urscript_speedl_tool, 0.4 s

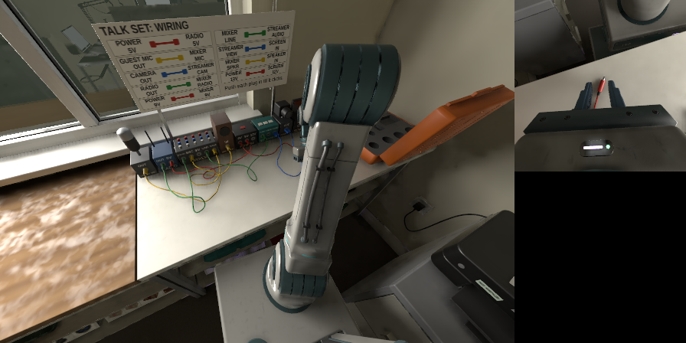R 196 495 403, 10 86 -49, -98 0 -20, 29. Base. Camera 548, 0 75 66, 100 0 0

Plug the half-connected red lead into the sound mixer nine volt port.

speedl(in_tool([-0.039, 0.002, 0.070, 0.00, 0.00, 0.00]), a=5)
rq_move(187)
set_base([0.000, 0.000, 0.000])
